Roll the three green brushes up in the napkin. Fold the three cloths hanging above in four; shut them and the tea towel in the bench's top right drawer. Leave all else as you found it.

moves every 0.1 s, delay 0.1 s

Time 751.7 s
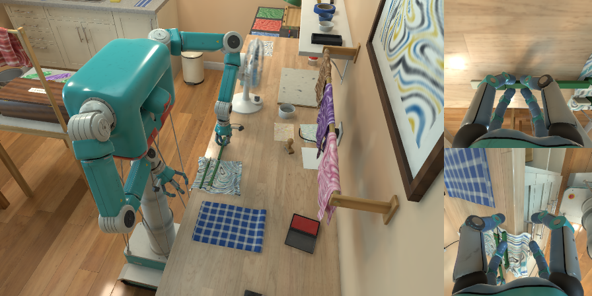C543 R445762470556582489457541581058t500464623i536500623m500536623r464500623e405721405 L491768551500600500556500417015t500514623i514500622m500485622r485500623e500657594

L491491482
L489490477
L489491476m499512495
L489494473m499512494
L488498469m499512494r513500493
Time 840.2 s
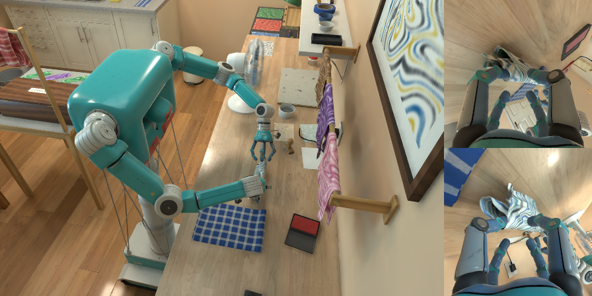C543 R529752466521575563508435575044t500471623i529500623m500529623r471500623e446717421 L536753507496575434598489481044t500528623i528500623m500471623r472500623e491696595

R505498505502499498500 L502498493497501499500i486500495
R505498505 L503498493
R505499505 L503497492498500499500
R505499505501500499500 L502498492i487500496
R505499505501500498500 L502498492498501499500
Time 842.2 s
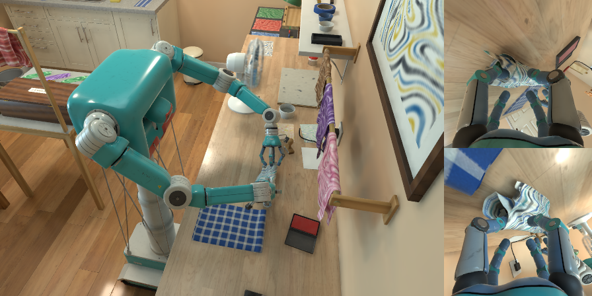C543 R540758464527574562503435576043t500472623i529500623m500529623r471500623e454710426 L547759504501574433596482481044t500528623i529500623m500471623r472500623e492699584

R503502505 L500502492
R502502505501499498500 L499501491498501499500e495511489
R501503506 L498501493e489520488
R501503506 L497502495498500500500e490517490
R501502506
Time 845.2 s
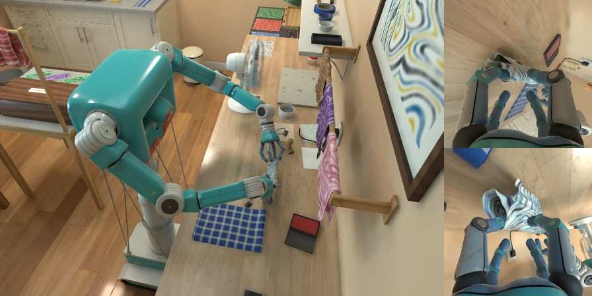C543 R540751464541570559491439579045t500470624i529500623m500529623r471500623e447717422 L547751504515570430591463482044t500528623i528500623m500471623r472500623e487705591

R500491505501499497500t500509497 L497491494498501498500i486500496
R500490505t500510497 L497491494498501498500
R500490505501499498500 L497491494498501498500
R500490506501499497500 L497490494
R500491506 L497490494498501499500i487500497
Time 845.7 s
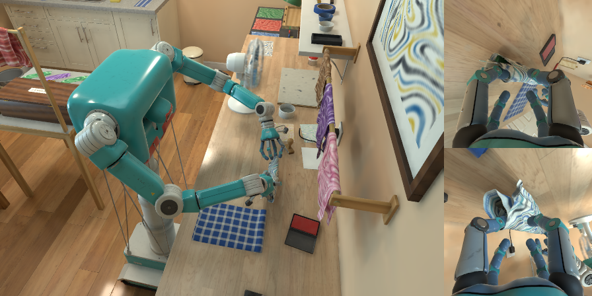C543 R540747464543569559488440579044t500471623i529500623m500529623r471500623e446717421 L547747504518569430589459482044t500528623i528500623m500471623r472500623e487704593

R500490506501500498500 L497490494498501498500
R500492506 L497492494
R499495506
R499497505502499499500 Li486500496
hold
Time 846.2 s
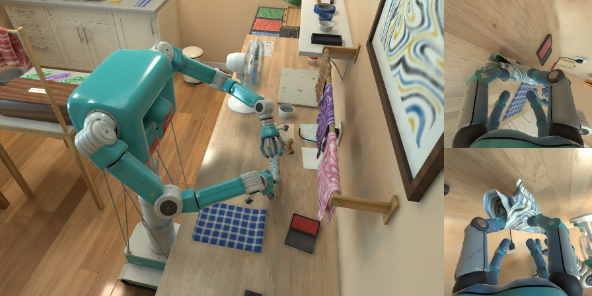C543 R540744464545568558487441580044t500471623i529500623m500529623r471500623e446717420 L547744504519569430589457482044t500528623i529500624m500471623r472500623e487703594

hold
hold
L497498495498501500500
Li485500495
hold
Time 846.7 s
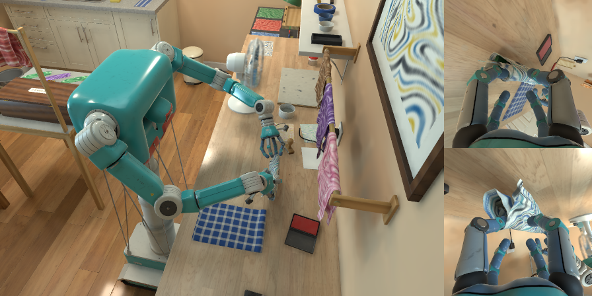C543 R540744464545568558487440579044t500471623i529500623m500529623r471500623e446717420 L547744504519569430589457482044t500528623i529500623m500471623r472500623e487703594

hold
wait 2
L497497494
R500499506 L497498494i487500496
R499501506 L497500494
R499502506 L496503494
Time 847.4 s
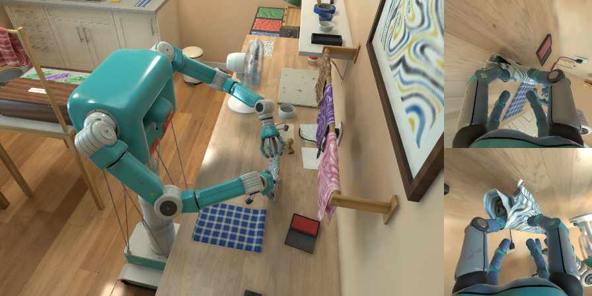C543 R541745464545568558487440579044t500471623i529500623m500529623r471500623e446717420 L547744504519568430589457482044t500528623i528500623m500471623r472500623e487703594

R499503506t500508498 L496504494
R499503506 L496503494
R498503506 L496503495
R497503506 L495503495
R496502507 L493502495
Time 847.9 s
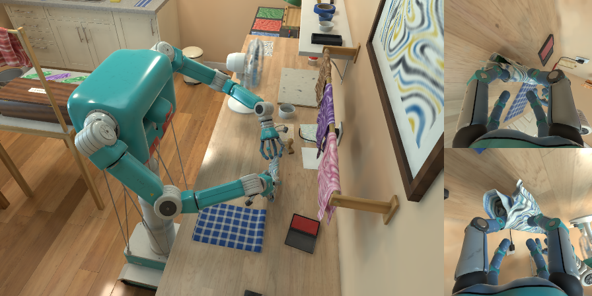C543 R540747464545568558487440579044t500471623i529500623m500529623r471500623e445718421 L547747504519568430589457482044t500528623i528500623m500471623r472500623e486705594

R495501507 L492501495i488500497
R494501507 L492501495
R494501507 L492501495
R494501507 L491501496
R494500507 L491501496
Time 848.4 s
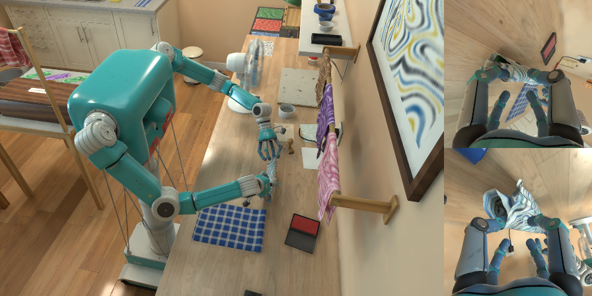C543 R538749465545568558487440579044t500471623i529500623m500529623r471500623e443720420 L545749505519568430589457482044t500528623i529500623m500471623r472500623e485706595

R494500507 L491500495
R493501506 L491500495
R493501507501499500500 L491500495
R493501507t500508499 L491501496
R493501507e496505506 L491501496498501501500
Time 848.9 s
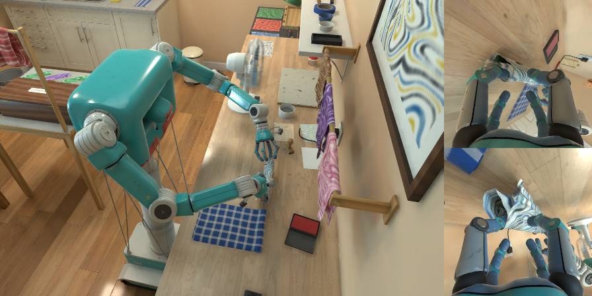C543 R535751465545568558487441579044t500471623i529500623m500529623r471500623e440722420 L541750505519568430589457482044t500528623i529500623m500471623r472500623e483707597

R493501507 L491501496
R493501507502499500500 L491500496
R493501507502499501500 L490500496
R493500507t500509497 L491501496499501501500
R494500507 L492501496
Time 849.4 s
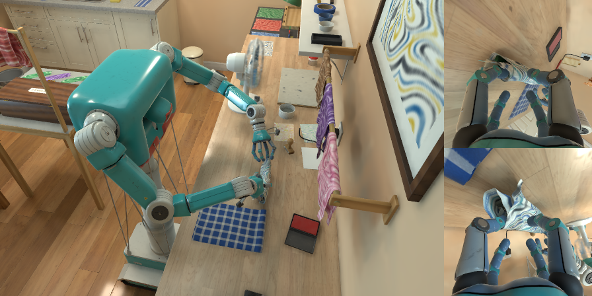C543 R531752466544568559488440579045t500470624i529500623m500529623r471500623e438724421 L538752506519569430589458482044t500528623i529500623m500471623r472500623e482708599

L494499495i486500496
hold
hold
hold
hold
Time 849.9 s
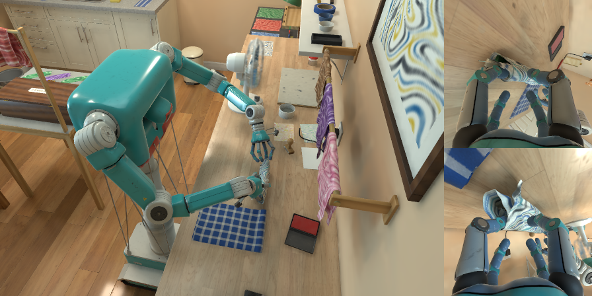C543 R530753466544568559488440579043t500472623i529500623m500529623r471500623e436725421 L537753506518569430589458482044t500528623i529500623m500471623r472500623e481709599

hold
hold
Rt500507498
hold
R498499506 L495499495
R497501506 L494500495i486500495
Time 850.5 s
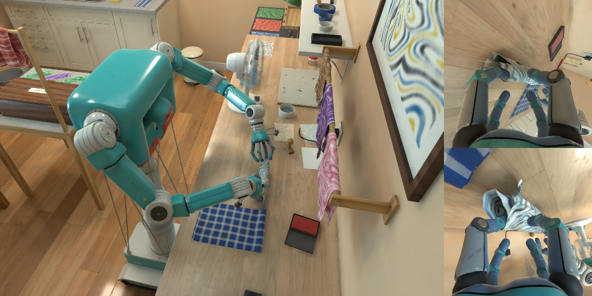C543 R530753466544568559488440579044t500471623i529500623m500529623r471500623e436725421 L537753506518569430589458482044t500528623i529500623m500471623r472500623e481709599

R496502506 L493501495
R495501507t500507498 L493501495
R495501507 L493502495
R496502507 L493502495
R496502506 L493502495
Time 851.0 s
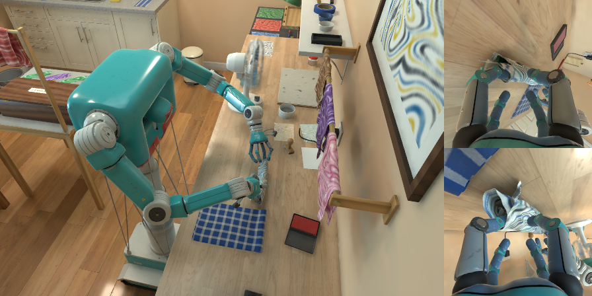C543 R528755467544568559488440579045t500470623i529500623m500529623r471500623e435726421 L535755507518569430589458482044t500528623i528500622m500471623r472500623e480710600

R496502506 L493501495i488500497
R496501506 L493501495
R496501507t500508498 L494501495
R496502506 L494501495498501501500
R496502506501499501500t500509498 L494501495i488500497
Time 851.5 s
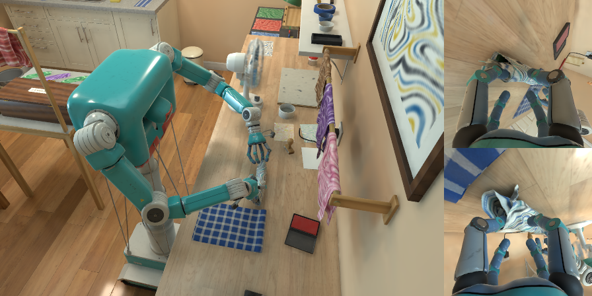C543 R527757467544568559488440579045t500470623i529500623m500529623r471500623e433727421 L533756507518569430589459482044t500528623i528500623m500471623r472500623e479711601

R496501506 L494502495
R497501506 L494502495499501501500
R497502506 L494502495
R497501506502500500500 L494501495
R497500506
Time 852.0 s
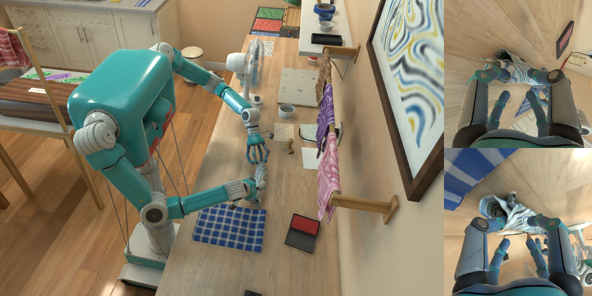C543 R525759467543569559488440579044t500471623i529500623m500529623r471500623e432728421 L532758507517569430590460482044t500528623i529500623m500471623r472500623e478711601

L496498495
L497498495
hold
hold
R499499506501499500500 L497499495498500501500
R499501506 L497500495
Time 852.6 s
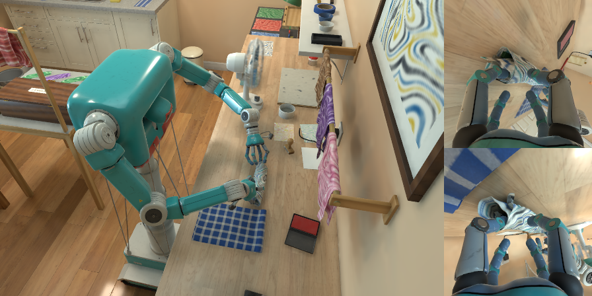C543 R525759467543569559489440579044t500471623i529500623m500529623r471500623e431728421 L531759507517569430590460482044t500528623i529500623m500471623r472500623e478712601

R499502506502499501500 L497501494499501502500
R499502505 L497502494
R499501505501499501500 L496501494
R499502506501499501500 L496501495498501501500
R499502506502499501500 L496501495
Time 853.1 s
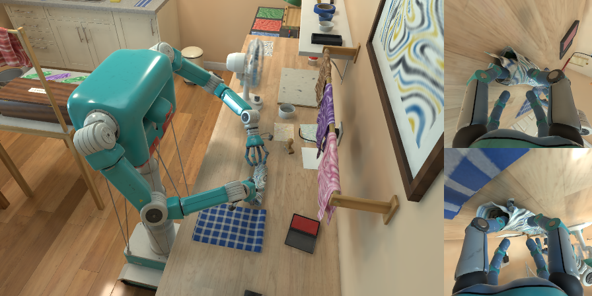C543 R524761467541570559490439579044t500471623i529500623m500529623r471500623e431728421 L531761507515570430591462482044t500528623i529500623m500471623r472500623e478712601

R499501506t500507498 L497501495498500502500
R499500506 L497500494
R499499506
L497498495499501500500
hold
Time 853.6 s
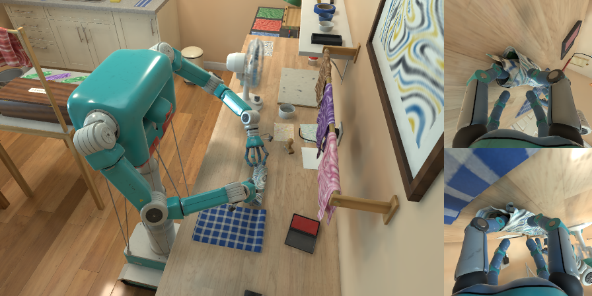C543 R524762467540570559490439578044t500471623i529500623m500529623r471500623e431728421 L530762507514570430591464482044t500528623i529500623m500471623r472500623e477713600

hold
R499498503t500508498 L498497496
R499498502 L498497498
R498498500 L499497500
R498498499 L499498501
R498499498 L499498502i491500498
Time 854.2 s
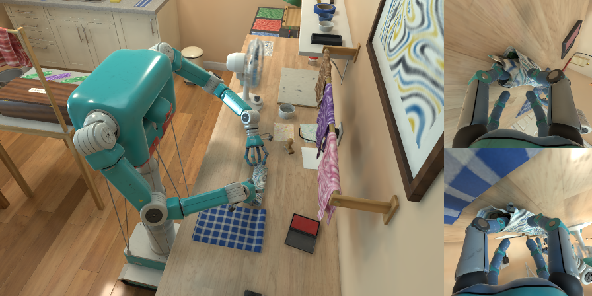C543 R524762467540569560490438578042t500473623i529500623m500529623r471500623e431728421 L530762508514570430591463482044t500528623i526500622m500471623r472500623e477712601

R499499497t500503499 L500498503i494500499
R498498496t500501499 L500498504i497500500
R498498494t500499500 L501498506i501500500
R498498493t500496501 L501498507i507500502
R498498493t500495502 L501498507i509500502
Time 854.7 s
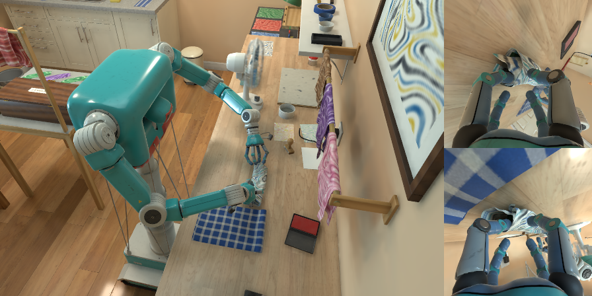C543 R523762465540569561490438578038t500477621i529500623m500529623r471500623e431728420 L531761510514570429591463482044t500528623i519500621m500471623r472500623e477712602

R498498494 L500498508
R498497494 L500497508i505500501
R497496494t500499500 L500496507
R497494494 L500495506
R496492494 L499492506
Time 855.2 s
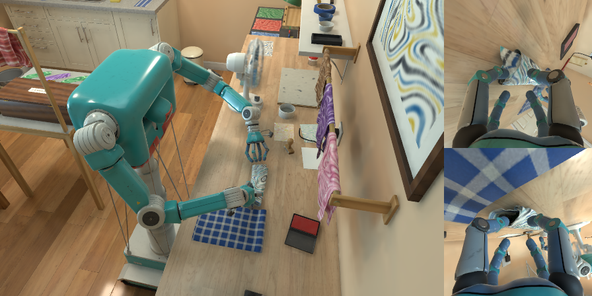C543 R522761461540569560490438578043t500472623i529500623m500529623r471500623e430728417 L531761514514570429591463482044t500528623i528500623m500471623r472500623e476711605

R496489495 L498488507
R495487496 L497486507
R495485496 L496485506
R494484495 L496485506
R495485495 L497485505
